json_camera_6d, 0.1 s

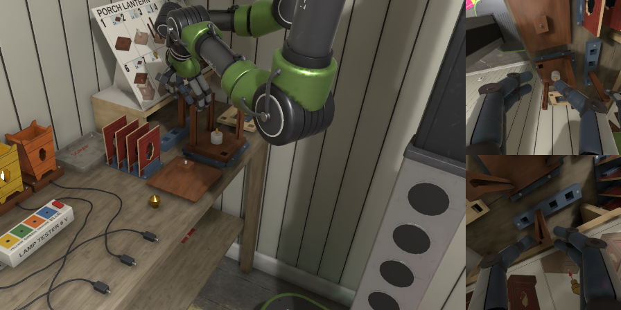R -162 -197 1232, -20 81 55, -73 25 -64, 32, tips 0 -25 145, 12 24 147, -12 24 147. L -97 -138 1027, 20 73 65, -69 -37 63, 34, tips 0 26 145, 12 -25 146, -12 -26 147. Base. Camera 668, 6 -83 -55
{"right": {"position": [-0.162, -0.197, 1.232], "rotation": [0.652, 0.530, -0.542, -0.730, 0.246, -0.638], "gripper": 0.032, "thumb": [0.000, -0.025, 0.145], "index": [0.012, 0.024, 0.147], "middle": [-0.012, 0.024, 0.147]}, "left": {"position": [-0.097, -0.138, 1.027], "rotation": [-0.700, 0.572, -0.427, -0.686, -0.372, 0.625], "gripper": 0.034, "thumb": [0.000, 0.026, 0.145], "index": [0.012, -0.025, 0.146], "middle": [-0.012, -0.026, 0.147]}, "base": [0.000, 0.000, 0.000]}

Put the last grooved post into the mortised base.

{"right": {"position": [-0.162, -0.197, 1.232], "rotation": [0.652, 0.531, -0.541, -0.730, 0.246, -0.638], "gripper": 0.030, "thumb": [0.000, -0.024, 0.145], "index": [0.012, 0.022, 0.147], "middle": [-0.012, 0.022, 0.147]}, "left": {"position": [-0.096, -0.138, 1.027], "rotation": [-0.700, 0.572, -0.428, -0.686, -0.372, 0.626], "gripper": 0.033, "thumb": [0.000, 0.026, 0.145], "index": [0.012, -0.024, 0.146], "middle": [-0.012, -0.026, 0.147]}, "base": [0.000, 0.000, 0.000]}
